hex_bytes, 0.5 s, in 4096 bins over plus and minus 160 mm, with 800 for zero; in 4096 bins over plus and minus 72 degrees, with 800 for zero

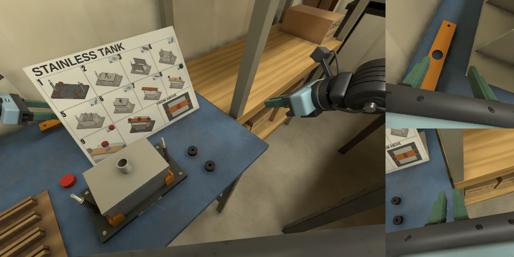R 224 315 361, -42 68 60, 82 0 58, 13. L -472 394 410, 51 64 57, 74 0 -67, 70. Base. Head -5 50. Camera 466, 0 77 64, 100 0 0

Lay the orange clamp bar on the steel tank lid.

800800800800800800E2A7DE6C6A528008008005E3800800800800800
